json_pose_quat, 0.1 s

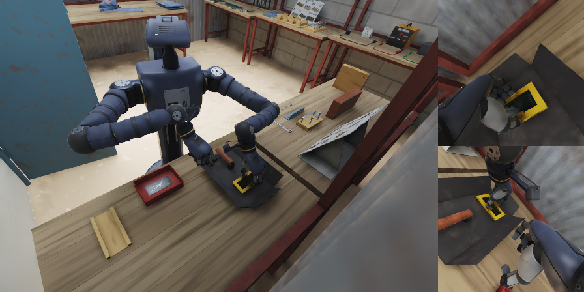R 480 -23 124, 0 0 -100, 84 54 0, 37, tips 15 11 113, 16 83 114, 6 43 74, -10 40 66, -21 39 59. L 577 151 40, -9 -2 -100, -97 -22 9, 42, tips 15 -19 124, 22 -76 125, 5 -77 125, -12 -69 122, -27 -72 109. Base. Camera 1007 -265 771, -62 37 -69, 44 89 8
{"right": {"position": [0.480, -0.023, 0.124], "rotation": [0.002, -0.479, -0.878, 0.000], "gripper": 0.037, "thumb": [0.015, 0.011, 0.113], "index": [0.016, 0.083, 0.114], "middle": [0.006, 0.043, 0.074], "ring": [-0.010, 0.040, 0.066], "little": [-0.021, 0.039, 0.059]}, "left": {"position": [0.577, 0.151, 0.040], "rotation": [0.037, 0.781, -0.623, -0.029], "gripper": 0.042, "thumb": [0.015, -0.019, 0.124], "index": [0.022, -0.076, 0.125], "middle": [0.005, -0.077, 0.125], "ring": [-0.012, -0.069, 0.122], "little": [-0.027, -0.072, 0.109]}, "base": [0.000, 0.000, 0.000]}

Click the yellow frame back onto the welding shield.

{"right": {"position": [0.480, -0.024, 0.124], "gripper": 0.038, "middle": [0.006, 0.044, 0.074]}, "left": {"gripper": 0.027, "thumb": [0.018, -0.051, 0.114], "index": [0.021, -0.056, 0.120], "middle": [0.005, -0.063, 0.121], "ring": [-0.012, -0.070, 0.122]}}
